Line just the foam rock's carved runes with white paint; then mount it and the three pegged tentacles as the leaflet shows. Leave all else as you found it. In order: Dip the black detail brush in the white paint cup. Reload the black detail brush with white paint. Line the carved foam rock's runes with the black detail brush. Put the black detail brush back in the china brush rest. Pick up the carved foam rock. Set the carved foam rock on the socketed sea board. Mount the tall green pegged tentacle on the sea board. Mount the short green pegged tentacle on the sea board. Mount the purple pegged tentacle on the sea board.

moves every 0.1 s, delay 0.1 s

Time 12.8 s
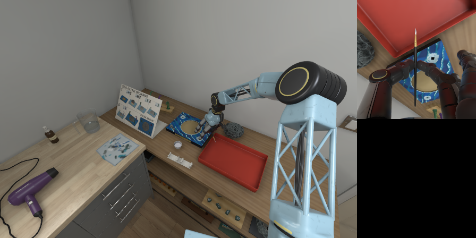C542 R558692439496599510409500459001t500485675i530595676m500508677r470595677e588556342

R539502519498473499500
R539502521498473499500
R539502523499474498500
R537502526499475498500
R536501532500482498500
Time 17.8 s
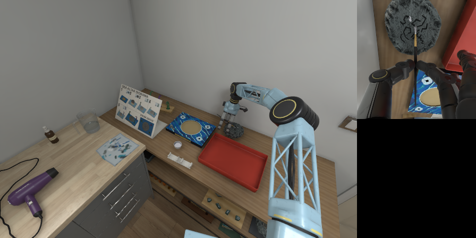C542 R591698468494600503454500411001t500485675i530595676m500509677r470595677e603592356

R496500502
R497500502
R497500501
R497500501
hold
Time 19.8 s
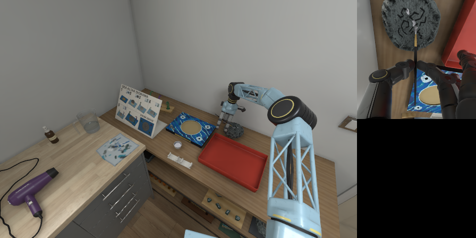C542 R588698468494600503454500411001t500485675i530595676m500509677r470595677e601592356

hold
R500499500
R502496499
R502494498
R497495495
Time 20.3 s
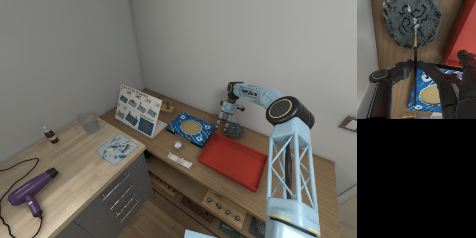C542 R587697469494600503454500411001t500485675i530595676m500509677r470595677e600593357

R492499493
R493502495
R497503498
R498504500
R498503501
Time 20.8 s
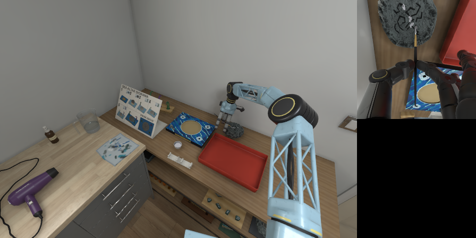C542 R585697467494600503454500411001t500485675i530595676m500509677r470595677e600590356

R499502501
hold
R499500500
R498499501
R497499502
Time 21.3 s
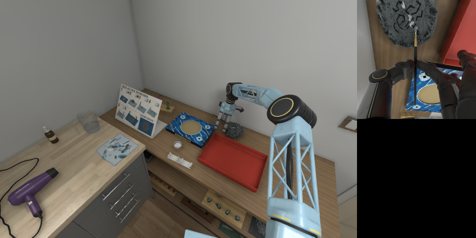C542 R585698467494600503454500411001t500485675i530595676m500509677r470595677e600591356

hold
R499500501
R500499500
R501497499
R502494498
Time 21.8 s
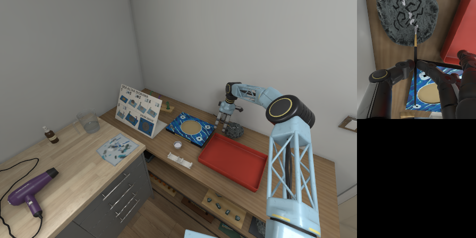C542 R584698468494600503454500411001t500485675i530595676m500509677r470595677e599591357

R500496497
R497500496
hold
hold
R500500499
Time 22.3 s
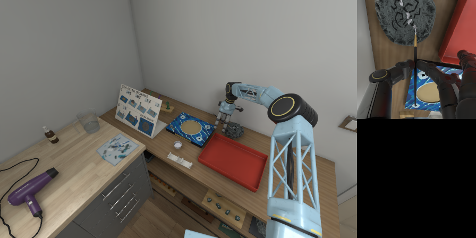C542 R584697467494600503454500411001t500485675i530595676m500509677r470595677e600589356

hold
hold
R499502501
R498504501
hold
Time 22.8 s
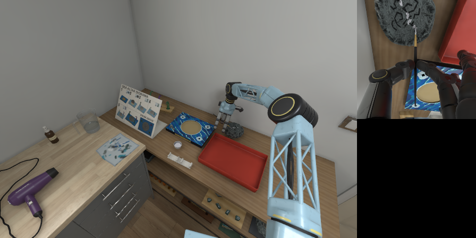C542 R583697467494600503454500411001t500485675i530595676m500509677r470595677e600589356

R499501500
R499499501
R498500503
R497500503
R497500502
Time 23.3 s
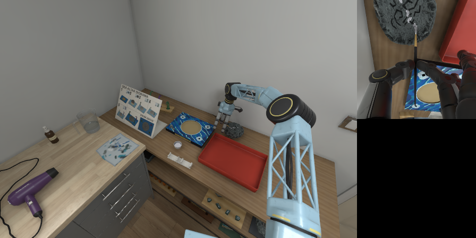C542 R583698467494600503454500411001t500485675i530595676m500509677r470595677e599590357

R498499501
R500499501
R501496500
R503494498
R510494492
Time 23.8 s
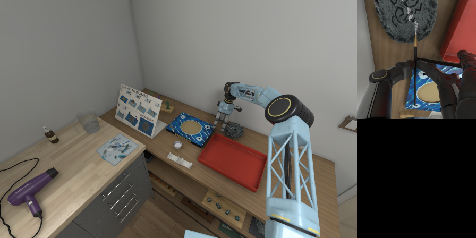C542 R582697468494600503454500411001t500485675i530595676m500509677r470595677e598591357

R517498486e518490489
R522500484
R521501485
R512501491
R503502496
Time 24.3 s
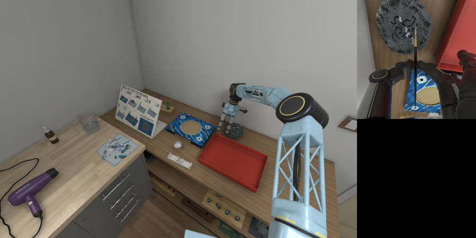C542 R590696462494600503454500411001t500485675i530595676m500509678r470595677e605586352

R499504500
R498504501
hold
hold
R499500500
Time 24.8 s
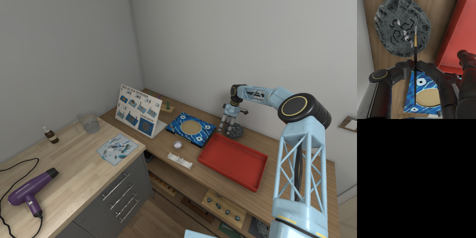C542 R590698461494600503454500411001t500485675i530595676m500509677r470595677e606586352

R498500501
R497500502
R496500503
R496500502
R496500502
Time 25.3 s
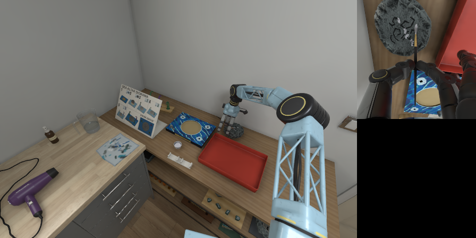C542 R590698462494600503454500411001t500485675i530595676m500509678r470595677e605587352

hold
hold
R501496499
R503493499
R504494503
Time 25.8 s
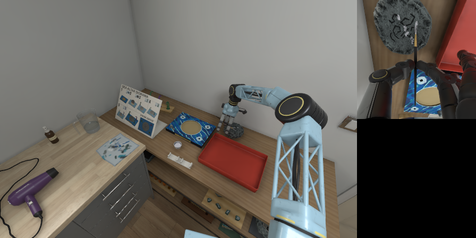C542 R588697462494600503454500411001t500485675i530595676m500509678r470595677e605587353

R504499506
R502503506
R500503502
R499503500
R499504501
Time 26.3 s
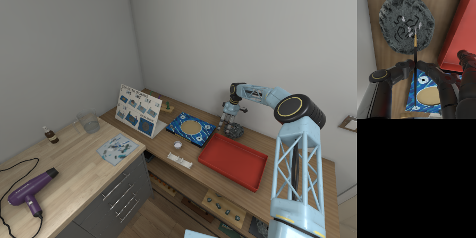C542 R590697464494600503454499411001t500485675i530595676m500509678r470595677e604589353

R499503501
hold
R499499501
R497500502
R496500503
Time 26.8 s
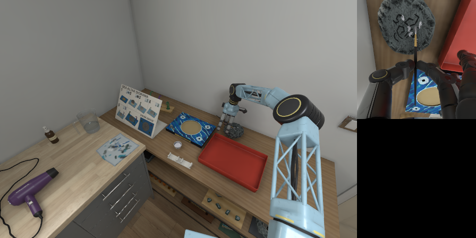C542 R589698465494600503454500411001t500485675i530595676m500509678r470595677e604589354

R497500503
hold
hold
R501496499
R502493499
